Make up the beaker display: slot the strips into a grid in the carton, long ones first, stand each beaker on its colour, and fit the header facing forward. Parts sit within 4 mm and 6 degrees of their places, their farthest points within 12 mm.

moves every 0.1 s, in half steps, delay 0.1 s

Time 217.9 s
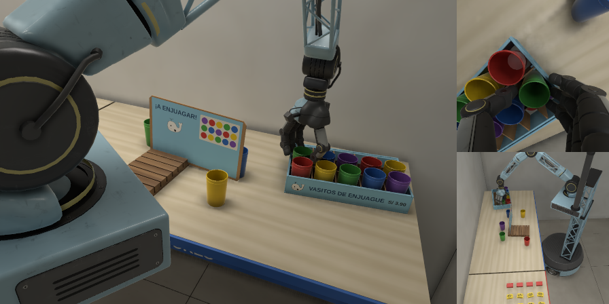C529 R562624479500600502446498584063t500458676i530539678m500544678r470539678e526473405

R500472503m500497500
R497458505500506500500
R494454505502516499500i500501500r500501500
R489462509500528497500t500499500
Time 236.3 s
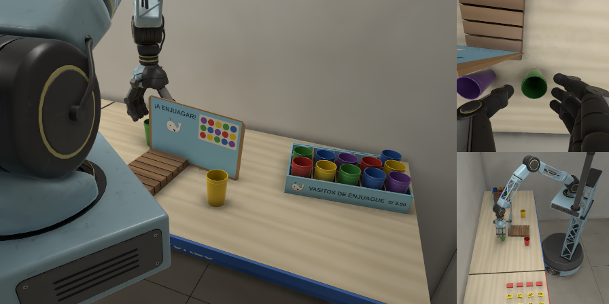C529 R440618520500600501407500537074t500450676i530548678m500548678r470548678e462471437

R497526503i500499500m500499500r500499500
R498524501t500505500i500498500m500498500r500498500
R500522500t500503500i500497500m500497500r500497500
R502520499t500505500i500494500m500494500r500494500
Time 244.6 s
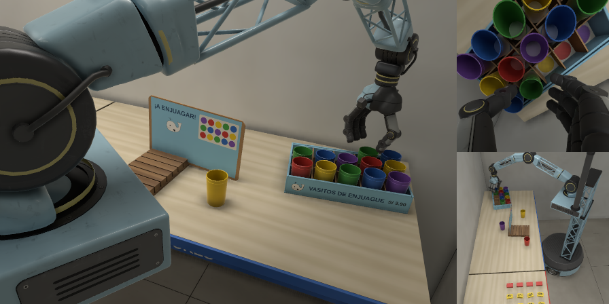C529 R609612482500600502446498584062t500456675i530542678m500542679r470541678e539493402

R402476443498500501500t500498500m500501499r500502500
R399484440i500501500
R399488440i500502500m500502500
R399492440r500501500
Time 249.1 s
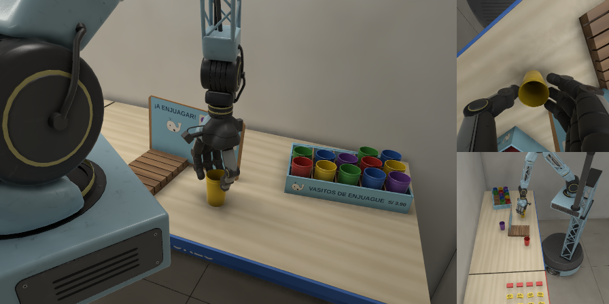C529 R498625441500600500446500584050t500464676i530534678m500537678r470535678e488445408

Rt500506499i500498500
Ri500498500
R500488500t500506499i500498500m500490499r500498500
R500474500
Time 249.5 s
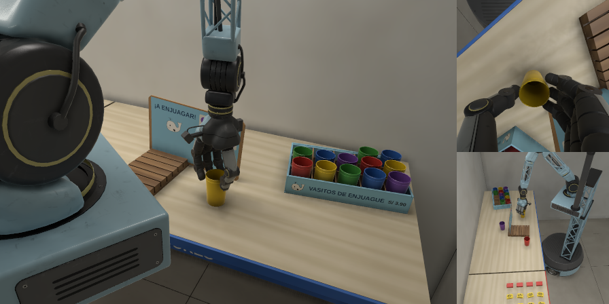C529 R498625441500600500446500584050t500465676i530531678m500538678r470531678e488445407

R514452499
R536436497m500492498
R565430494
R583434491t500505499i500501500r500501500
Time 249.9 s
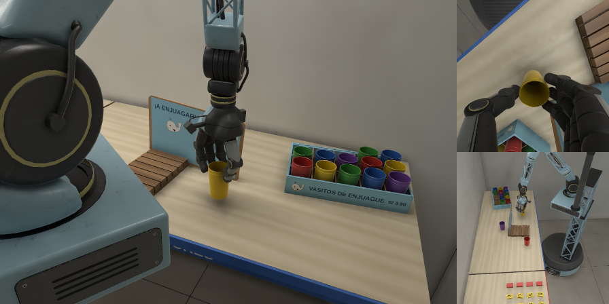C529 R501617441500600500446500584050t500465676i530530677m500538679r470530677e488440400

R595444492t500504499m500492499
R600448496
R603454503t500505499m500490498
R604458513r500499500
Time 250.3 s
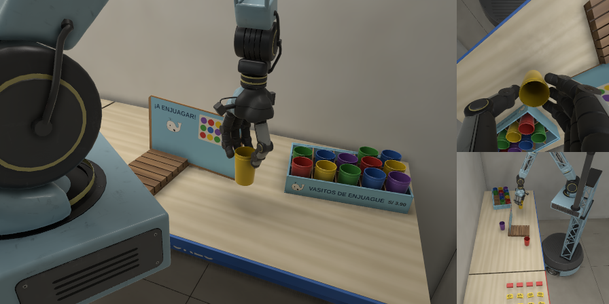C529 R521603440500600500446500584050t500465676i530531678m500538679r470531678e497434385

R602466527t500506499i500499500
R601472539
R599478551e536530512
R595486559m500492499
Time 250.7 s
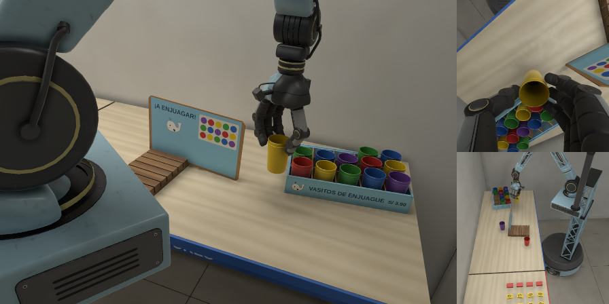C529 R542596446500600500446500584050t500465676i530530677m500538678r470530677e506438383

R591490567
R590492569t500505499i500501500r500501500
R590492569t500504499
R588494567
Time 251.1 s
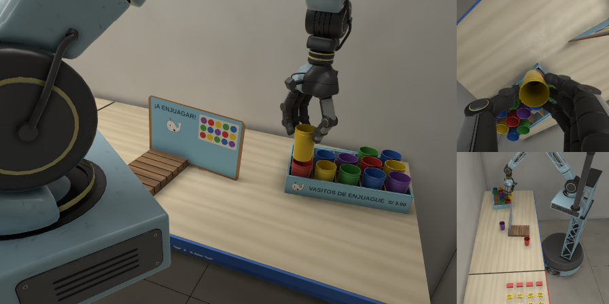C529 R560594459500600500446500584050t500465676i530530677m500538679r470531678e514448389

R588496567m500491498
R590496569t500505499
R590498569m500490498
R590498569t500506499i500499500r500499500
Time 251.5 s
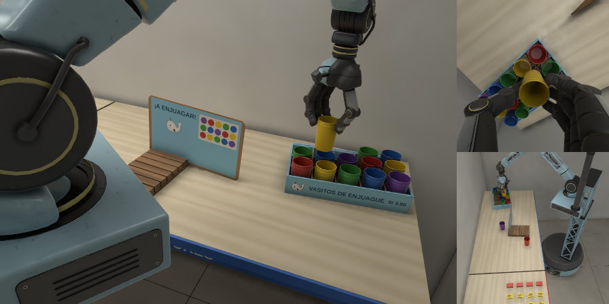C529 R578593473500600500446500584050t500465676i530531678m500538678r470531678e523461396

R586504564
R581510561
R558520546m500492499
R534526526t500505499
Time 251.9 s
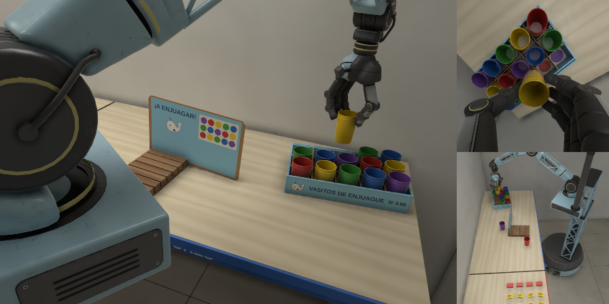C529 R595594485499600500446500584050t500465676i530530677m500538679r470530677e530478404

R513520510i500501500r500501500
Rt500504499
hold
Rm500491498
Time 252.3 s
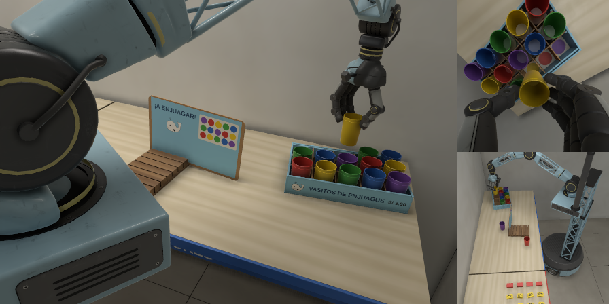C529 R598598488500600500446500584050t500465676i530531678m500538679r470531678e531482405

Rt500505499
R502504499t500506499i500499500m500490498r500499500
R503518497501500502500
R503538497503500503500
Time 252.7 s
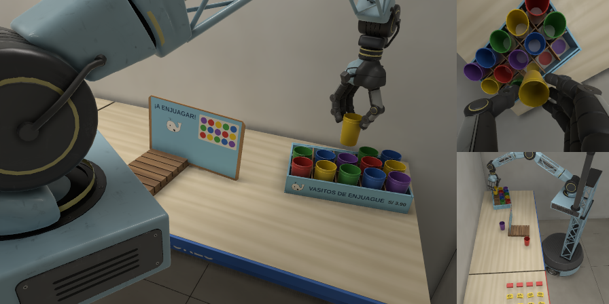C529 R598599488500600501446499584050t500464676i530530678m500537679r470531678e532482405

R503558497503500503500m500492498
R502570499
R500574500t500505499i500501500r500501500
R500574500m500492499
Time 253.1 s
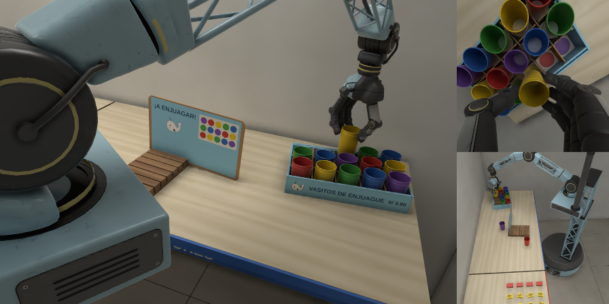C529 R598612487498600502446498584050t500465676i530530677m500538678r470530677e535490406

R500562500
R499548498m500491498
R499534498
R499522498t500506499i500499500m500490498r500499500
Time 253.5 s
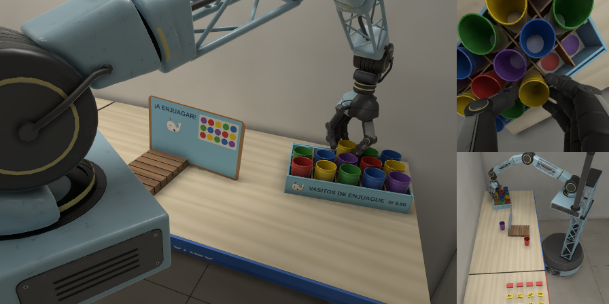C529 R598622487498600501446498584050t500464676i530531678m500538678r470531678e536496408

R500510500
hold
R500500500m500492499
hold
Rt500505499m500493499
R500500500t500502500m500496500
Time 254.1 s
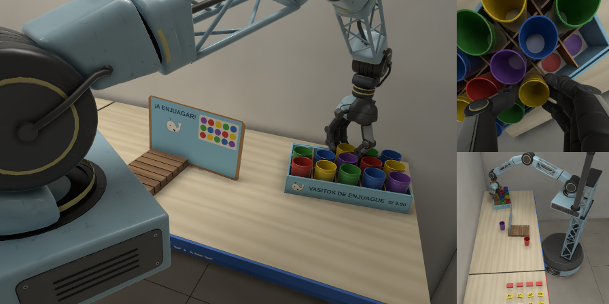C529 R598624487499600502446498584051t500464676i530530677m500538679r470530677e536497408

R500502500t500499500m500499500
Ri500501500m500500499r500501500
Rt500499500m500501500
Rt500499500i500502500m500501500r500502500
Rt500498500i500503500m500502500r500503500
Rt500494500i500507500m500505500r500507500
Rt500494500i500509501r500508501
